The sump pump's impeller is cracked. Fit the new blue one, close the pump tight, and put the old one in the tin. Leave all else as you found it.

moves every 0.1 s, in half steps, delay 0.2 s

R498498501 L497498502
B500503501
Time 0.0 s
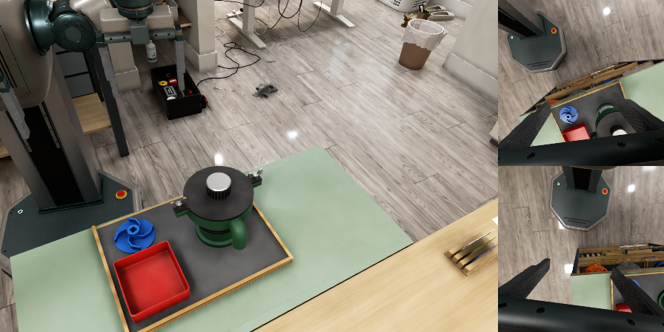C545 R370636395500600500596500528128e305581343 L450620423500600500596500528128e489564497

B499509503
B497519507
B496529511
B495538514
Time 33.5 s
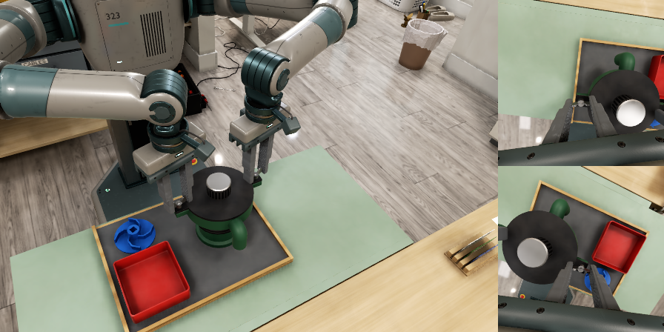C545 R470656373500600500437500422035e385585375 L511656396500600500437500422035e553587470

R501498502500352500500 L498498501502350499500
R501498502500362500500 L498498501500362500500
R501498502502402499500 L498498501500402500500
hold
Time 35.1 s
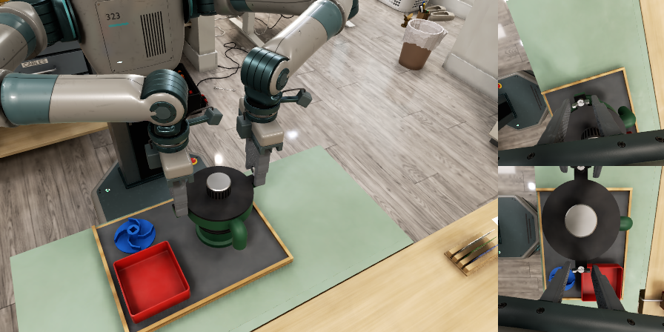C545 R470656373500600500527500404044e385589375 L511656396500600500527500404044e552582471

R499498503499648498500 L499498503500650500500
R498498501500650500500 L499500503500650500500e500522493
R498498501500650500500 L499498503500650500500
R500498500500650500500e507476508 L498498501500648500500
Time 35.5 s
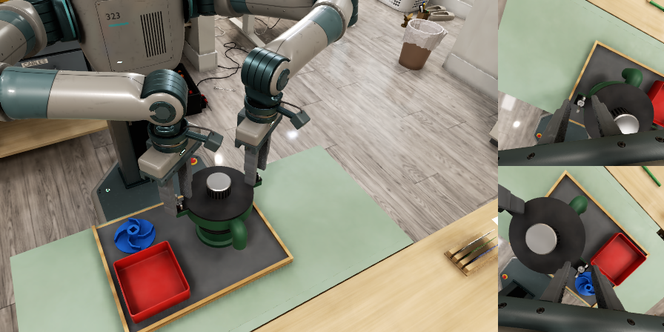C545 R470656373500600500446500416044e385585375 L511656396500600500446500416044e552586470

R499498503500648500500 L498498501498648501500
R499498503500648500500 L499498503498648501500
R498498501500650500500 L499498503498650501500
R499498503500650500500 L501498502500650500500e500514496
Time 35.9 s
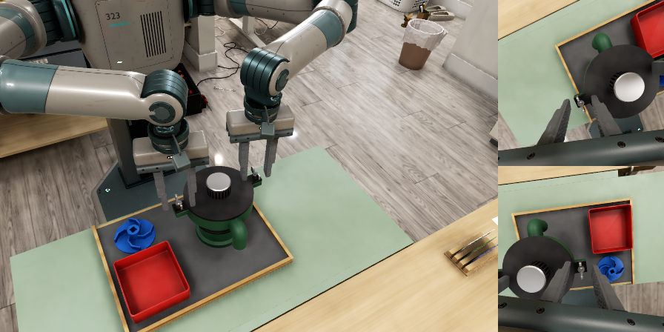C545 R470656373500600500401500486044e385581376 L511656396500600501401500486044e553589469

R498498501500644500500 L500500500499644498500
R499498503500606500500 L498498501500606500500
R499498503500560500482 L497498502500560500482
hold
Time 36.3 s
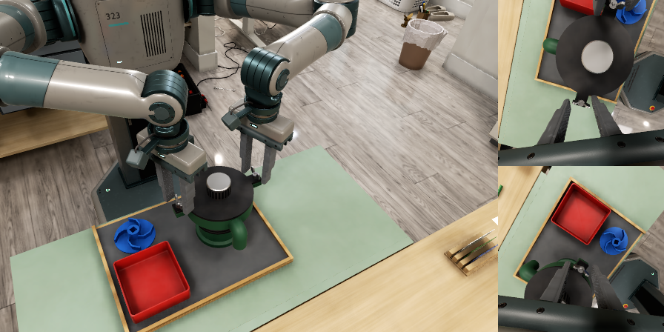C545 R470656373500600500418500557044e386577378 L511656396500600500418500557044e553592469

hold
hold
R498498501500494500500 L498498501500494500500
R498498501500458500500 L498498501500458500500
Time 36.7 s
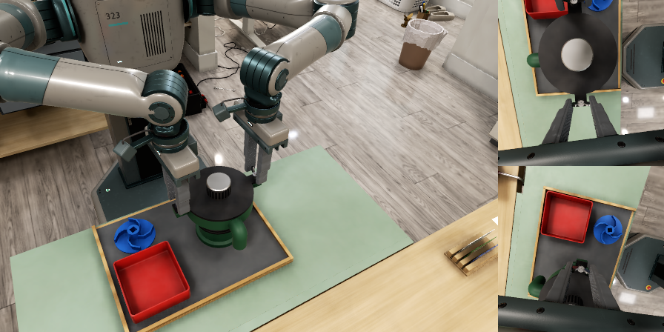C545 R470656373500600500444500583035e386576378 L511656396500600500444500583035e553592469

R498498501500412500500 L498498501500412500500
R498498501500374500500e506522494 L499498503500374500500
R498498501500358500500 L499498503500358500500
R499498503500352500500 L499498503500352500500e496482500
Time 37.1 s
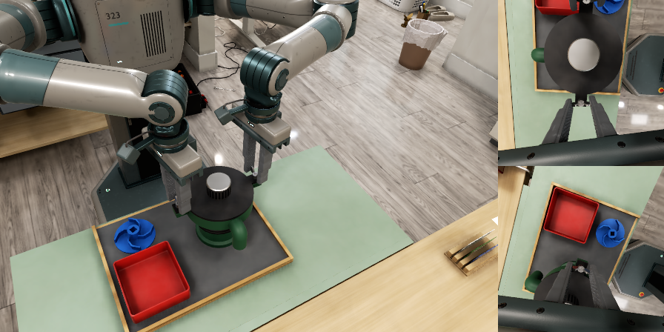C545 R470656373500600500429500570035e386577378 L511656396500600500429500570035e553592469

R498498501500352500500 L499498503500352500500
R498498501500352500500 L498498501500352500500
R500498500500352500500 L498498501500352500500
R501498502500350500500 L498498501500350500500
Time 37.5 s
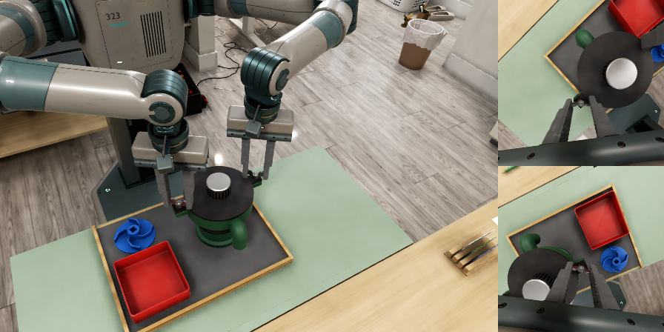C545 R470656373500600500400500495035e385581376 L511656396500600500400500495035e553589470

R501498502500350500500e504522495 L498498501500350500500
R501498502499350498500 L498498501500350500500
R501498502499352498500 L498498501500352500500
R501498502500352500500 L498498501500352500500e492480498
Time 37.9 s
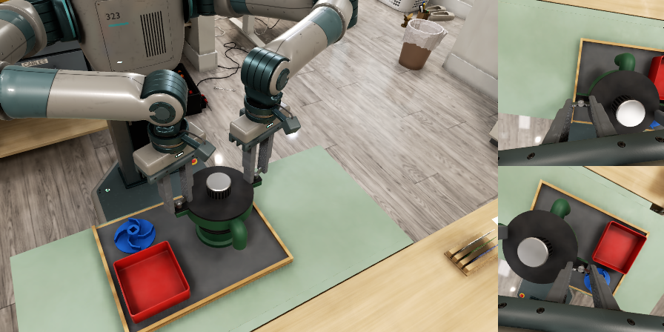C545 R470656373500600500430500429035e385585375 L511656396500600500430500428035e553587470

R501498502500350500500 L498498501500352500500
R501498502500364500500 L498498501500364500500
R501498502502408499500 L498498501500406500500
R501498502502452499500
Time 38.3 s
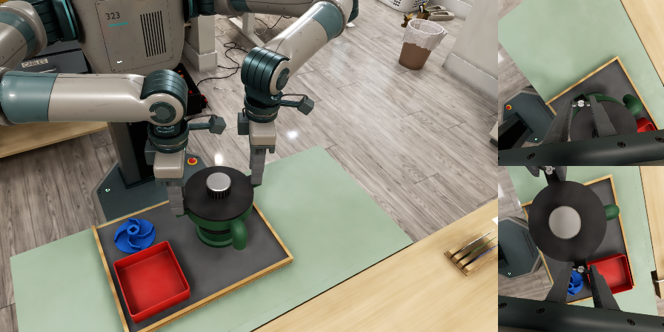C545 R470656373500600500518500402035e385588375 L511656396500600500518500402035e552583471

hold
hold
hold
R500498504500502500510 L498498501500500500510
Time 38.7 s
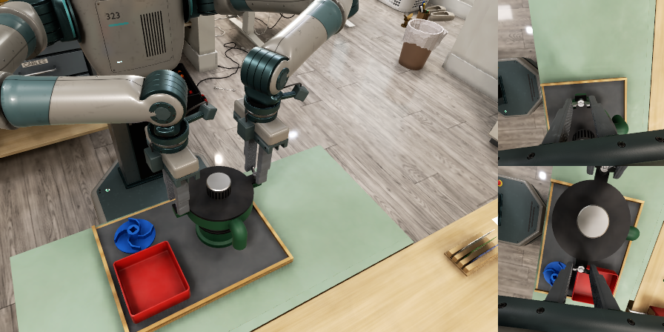C545 R470656373500600500555500417035e385590374 L511656396500600500556500417035e551581471

R500498504500502500509 L498498501500500500509
R499498503 L499498503500502500500
R499498503500532500500 L499498503500532500500
R499498503500576500500e502488503 L499498503500576500500
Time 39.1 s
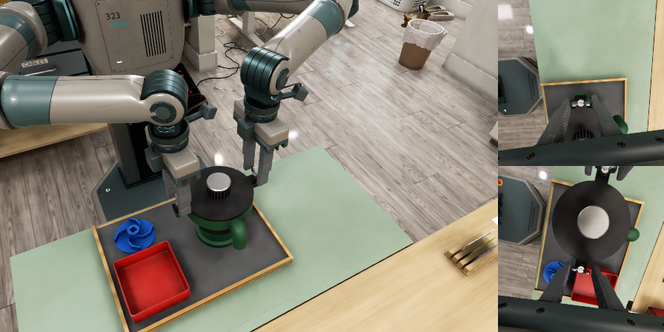C545 R470656373500600500556500417044e385590374 L511656396500600500556500417044e551581471

R499498503500616500500 L499498503500614500500
R498498501499636498500 L499498503500634500500e501518495
R498498501500642500500 L499498503500640500500
R498498501500642500500 L499498503500642500500
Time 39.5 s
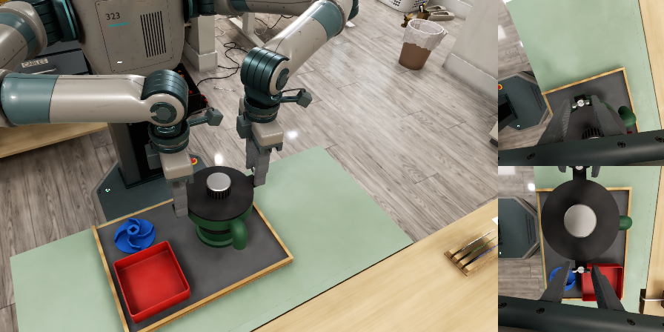C545 R470656373500600500526500403044e385588375 L511656396500600500526500403044e552583470

R499496503500642500500 L498498501500642500500
R499498503500642500500 L500498500500642500500
R499498503500642500500e506478506 L500498500500642500500
R498498501498642501500 L499498503500642500500
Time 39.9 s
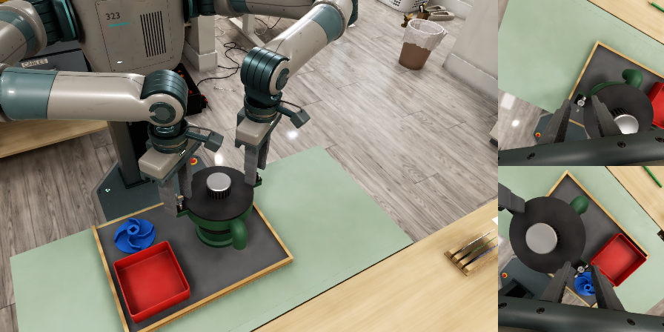C545 R470656373500600500447500415044e385586375 L511655396500600500448500415044e552586470

R498496501498644501500 L499498503498640501500
R499498503498644501500 L499500503500640500500
R499498503500642500500 L499498503500642500500
R499498503500642500500 L498498501500642500500
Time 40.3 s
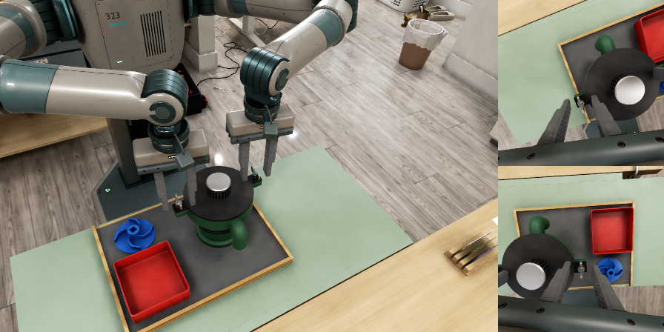C545 R470655373500600500405500470044e386581376 L511655396500600501405500469044e553589469

R498498501500642500500 L498498501500642500500e502516499
R498498501500642500500 L498498501500640500500
R498498501500610500500e508478509 L499498503500610500500
R499498503500566500482 L499498503500566500482
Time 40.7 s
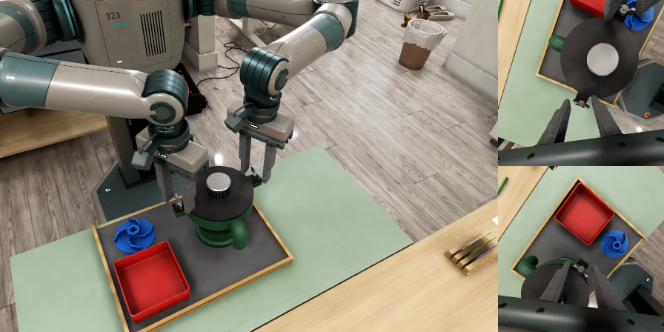C545 R470656373500600500419500558044e386578377 L511655396500600500418500557044e553592469

hold
hold
hold
L498498501500498500500
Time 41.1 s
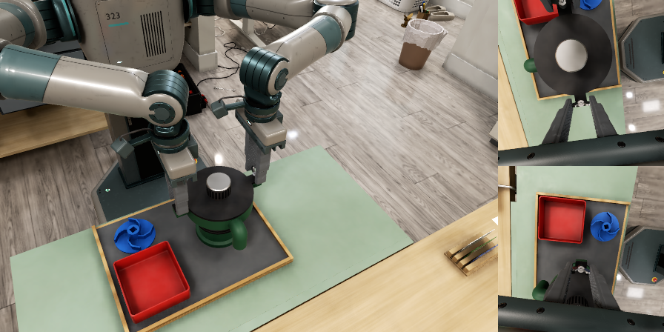C545 R470656373500600500456500590035e386575379 L511655396500600500454500589035e553593469

R499496503500466500500 L498498501500466500500
R499496503500420500500 L498498501500420500500
R499496503500380500500 L499498503500380500500e497490499
R499496503500360500500 L499498503500360500500
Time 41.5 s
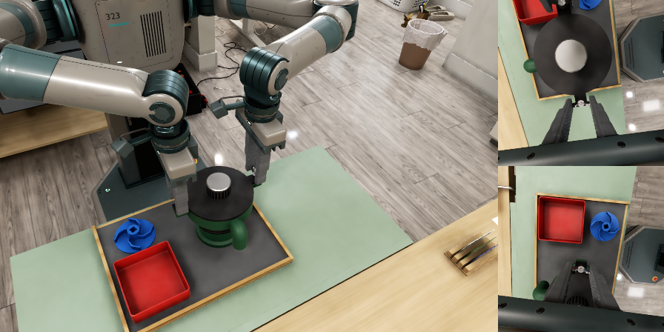C545 R470656373500600500453500588035e386575379 L511655396500600500451500587035e553593469

R499496503500352500500 L499498503500354500500
R499496503500352500500 L499498503500352500500
R499496503500352500500 L499498503500350500500e495482499
R499496503500352500500 L499498503500350500500
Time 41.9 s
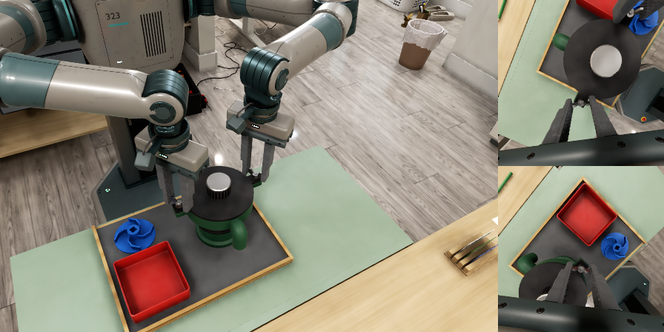C545 R470656373500600500410500544035e386579377 L511655396500600500409500542035e553591469

R499496503500350500500 L498498501500350500500
R499496503500350500500e501524495 L498498501500352500500
R499496503500350500500 L498498501500352500500
R499496503502352499500 L498498501500352500500
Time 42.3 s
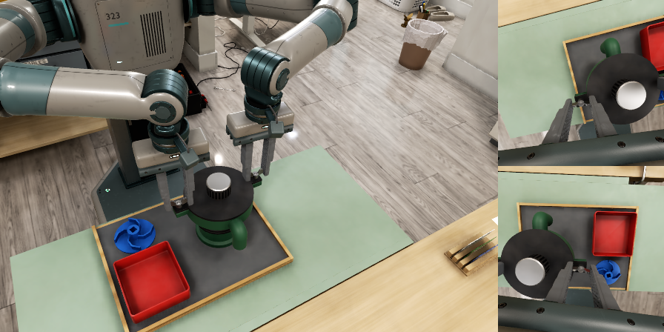C545 R470656373500600500412500452035e385584376 L511655396500600500414500449035e553588470

R499496503502352499500 L498498501500350500500
R499496503500352500500e505518497 L498498501500350500500e492478498
R499496503500358500500 L498498501500358500500
R499496503500398500500 L498498501500398500500
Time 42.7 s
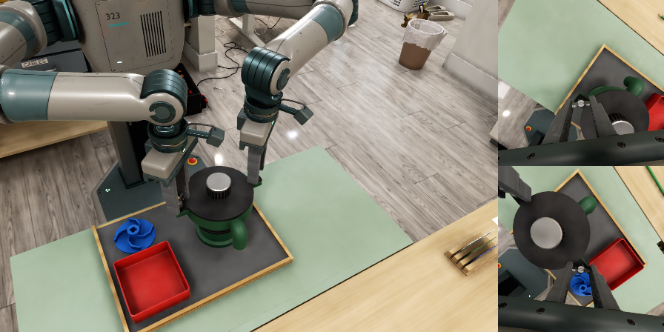C545 R470656373500600500479500402035e385587375 L511655396500600500481500402035e552585470

R499496503500444500500
L498498501500480500500
hold
hold
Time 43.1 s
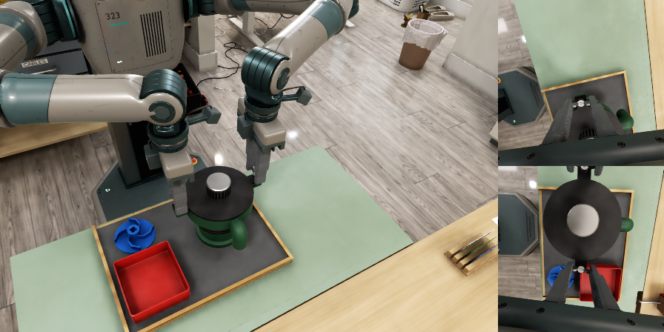C545 R470656373500600500541500409035e385589374 L511655396500600500544500410035e552581471

hold
R499496503500500500510 L498498501500500500510
R499496503500500500509 L498498501500500500509
hold
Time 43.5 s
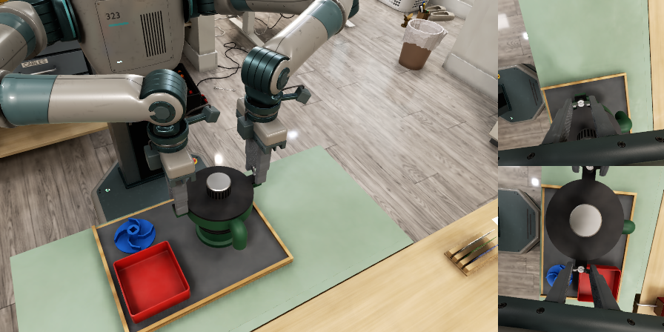C545 R470656373500600500544500410035e385589374 L511655396500600500546500411035e551581471

hold
R498500501500526500500 L499498503500526500500
R499500503500570500500 L499498503500572500500
R499498503500612500500 L499498503500614500500
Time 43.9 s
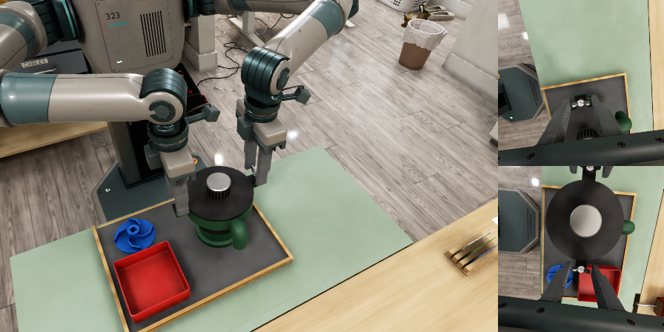C545 R470655373500600500543500410044e385589374 L511655396500600500546500411044e551581471

R499498503500638500500e505484504 L499498503500638500500
R498498501500646500500 L499498503500646500500
R498498501500648500500 L499498503500648500500
R498498501500648500500 L498500501500650500500
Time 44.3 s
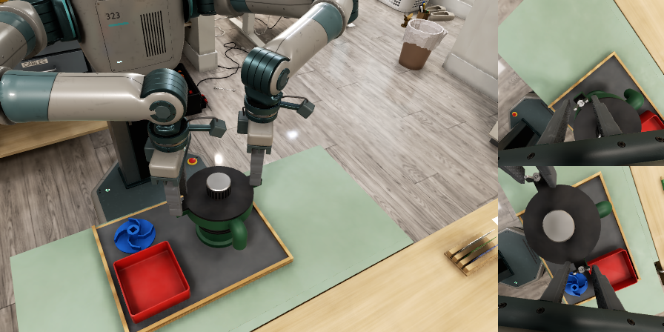C545 R470655373500600500494500400044e385588375 L511655396500600500496500400044e552584470

R498498501500650500500e506478506 L498498501498650501500e500518496
R498498501500650500500 L498498501498650501500
R498498501500650500500 L501498502498648501500
R499498503500648500500 L499498503500648500500
